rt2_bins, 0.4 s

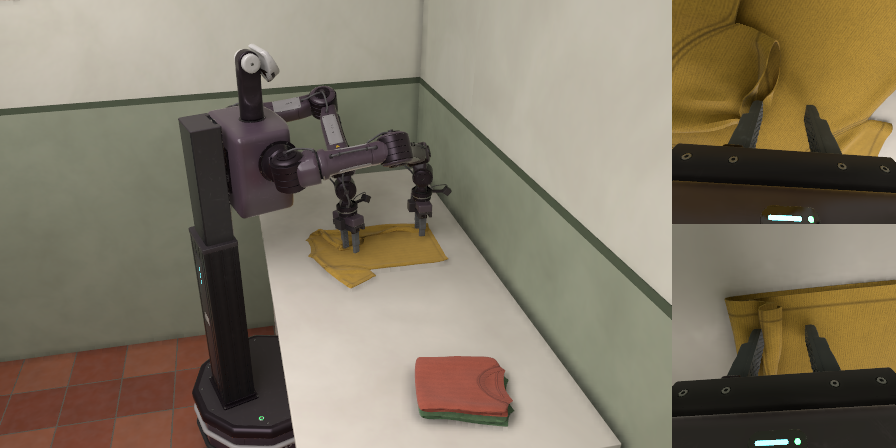R 575 -155 22, 0 0 -100, -32 -95 0, 44. L 305 -149 28, 3 -12 -99, 17 -98 12, 44. Base. Camera -507 -1662 1087, 39 78 -49, 89 -46 -2

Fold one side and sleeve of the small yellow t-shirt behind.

0 123 120 128 128 128 128 153 132 120 128 117 124 128 152 128 128 128
